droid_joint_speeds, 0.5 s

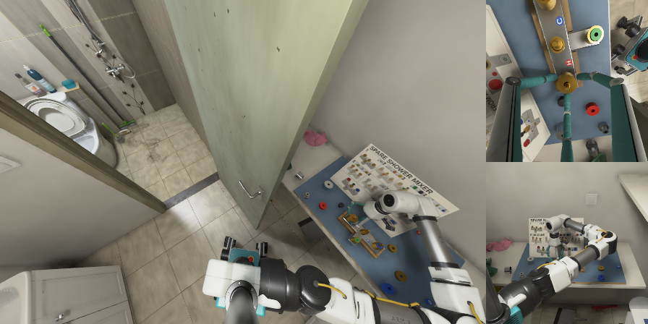R joints 74 100 -70 102 -87 90 93, 358 -547 937, 0 0 -100, 2 100 0, 47, tips 0 -30 199, 26 15 199, -26 15 199. Torso joints 321. Base. Camera 92 -2 1830, 50 8 -86, 15 -99 -1

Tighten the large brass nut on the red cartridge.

[0.18, -0.01, -0.18, 0.00, -0.03, 0.02, -2.18, 0.72, 0.000, -0.002, 0.000, 0.002, 0.000, 0.000, -0.002, 0.000, 0.002, 0.009, 0.000, 0.000, 0.000]
